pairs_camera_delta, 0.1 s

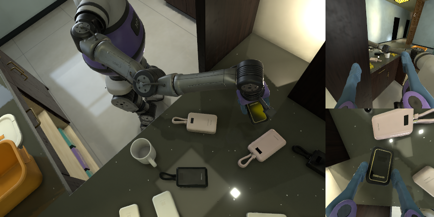R 325 -9 741, 43 37 82, -89 33 31, 59. L 9 -660 797, 0 92 -38, -99 -4 -10, 100. Camera 824, -18 -44 -88

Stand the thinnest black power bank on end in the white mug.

R: position x=-12 y=+5 z=-7 rotation rx=+8.1 ry=+1.3 rz=+2.8 grip=-11 | L: position x=+0 y=+0 z=+0
